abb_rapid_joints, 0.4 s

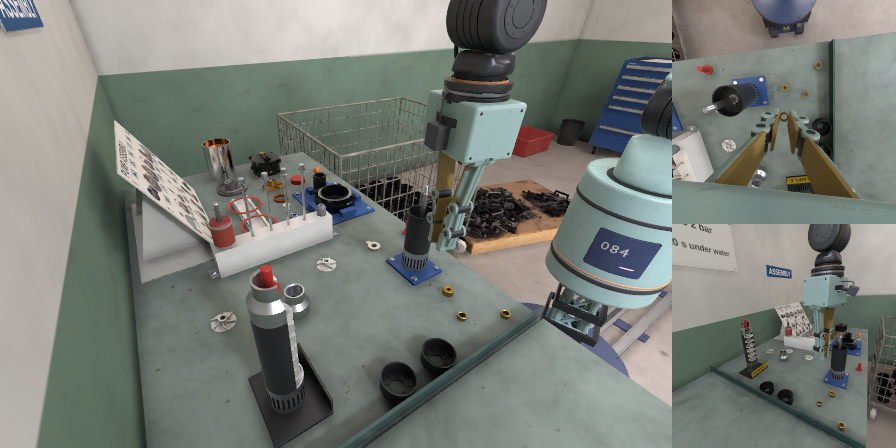R joints 28 29 115 0 35 7, 626 -313 171, 1 0 -100, 57 82 0, 17. Torso joints 144. Base. Camera 1116 -163 508, -64 -53 -55, -63 78 -1
MoveAbsJ [27.8,29.5,115.0,0.1,34.8,6.6], vmax, fine, tool0;
g_MoveTo 16.7;
Set_torso [143.9];
Set_base [0.0,0.0,0.0];

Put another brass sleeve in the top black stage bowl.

MoveAbsJ [32.4,24.0,113.0,-0.1,42.9,2.3], vmax, fine, tool0;
g_MoveTo 11.1;
Set_base [-0.1,0.1,0.0];
